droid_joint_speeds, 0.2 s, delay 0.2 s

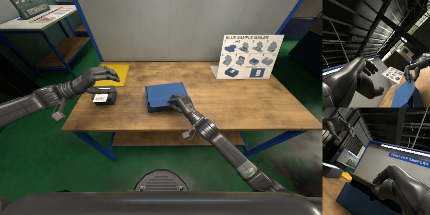R joints 6 31 -32 118 2 -10 37, 452 -47 977, 62 58 -53, 51 22 83, 0, tips 16 38 124, 22 51 126, 4 51 125, -13 50 121, -27 49 109. L joints 73 79 -88 110 19 41 55, 423 192 1119, 38 -78 -49, -10 49 -86, 47, tips 15 -16 124, 21 -78 125, 4 -78 125, -12 -79 122, -28 -80 109. Torso joints 342. Base. Head 0 52. Camera 71 2 1426, 61 0 -79, 0 -100 0

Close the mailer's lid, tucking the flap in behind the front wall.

[-0.55, -0.57, -0.01, 0.37, -0.84, -0.36, 0.03, 1.00, 0.000, 0.000, 0.000, 0.000, 0.000, 0.000, 0.000, 0.000, 0.000, 0.000, 0.000, 0.000, 0.000, 0.000, 0.000, 0.00, -0.01, 0.00, -0.01, 0.00, 0.00, 0.00, 0.51, 0.000, 0.000, 0.000, 0.000, 0.000, 0.000, 0.000, 0.000, 0.000, 0.000, 0.000, 0.000, 0.000, 0.000, 0.000, 0.002, 0.000, 0.000, 0.00, 0.00, 0.00]
